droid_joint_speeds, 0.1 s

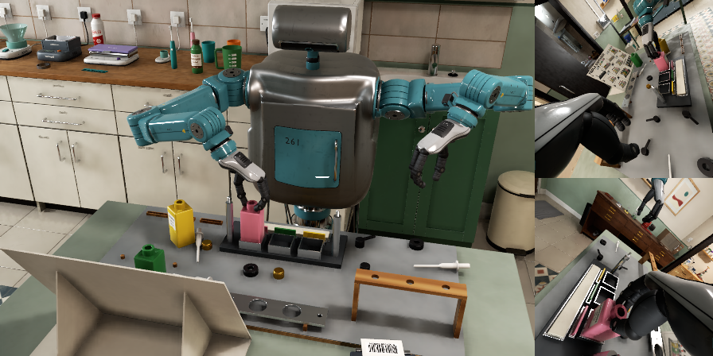R joints 88 39 -66 106 93 -71 -10, 485 -77 147, -2 2 -100, 27 96 1, 22, tips 15 28 124, 24 65 125, 6 65 125. L joints 149 76 -117 107 116 -70 -15, 465 329 254, 0 0 -100, -70 71 0, 34, tips 15 -22 124, 23 -71 125, 6 -71 125. Torso joints 243. Base. Camera 1622 247 834, -86 -21 -46, -24 97 0

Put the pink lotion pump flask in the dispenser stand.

[0.04, -0.01, 0.02, 0.00, 0.03, -0.04, 0.02, 0.70, 0.000, -0.029, 0.000, 0.000, 0.025, 0.000, 0.000, 0.025, 0.000, 0.00, 0.00, 0.00, 0.00, 0.00, 0.00, 0.00, 0.65, 0.000, 0.000, 0.000, 0.000, 0.000, 0.000, 0.000, 0.000, 0.000, 0.000, 0.000, 0.000, 0.00]
